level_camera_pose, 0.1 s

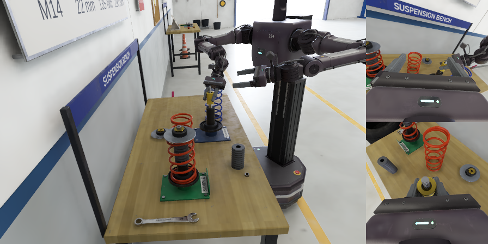R 102 498 1217, -40 68 -61, -84 -1 55, 38. L 215 340 1034, -92 18 36, 34 -15 93, 110. Base. Camera 730, -3 46 89, 100 7 0
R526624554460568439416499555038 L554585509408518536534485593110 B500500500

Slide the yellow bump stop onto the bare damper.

R525632554460570440416499555028 L553585508409518536534485593110
